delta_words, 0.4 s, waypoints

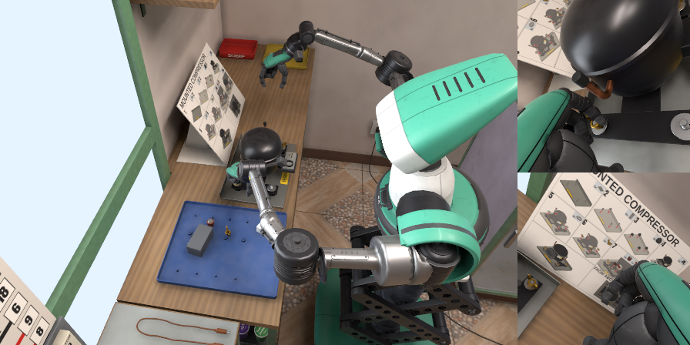R 53 810 1201, 1 100 -1, -99 1 13, 30, tips 15 16 125, 15 78 125, 6 44 74, -10 40 66, -21 39 59. L -44 986 867, -1 100 1, 37 1 -93, 32, tips 15 -16 124, 16 -84 126, 7 -43 74, -10 -40 66, -21 -39 59. Base. Camera 1848, 0 73 69, 100 0 0

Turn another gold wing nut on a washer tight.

R right 0 tipaway 0 open 1t500500500i500500500m500500500r500500500l501500500 L left 30 down 1 near 4 tipaway 0 close 5t500499500i500510499m500500500r500500500l500500500
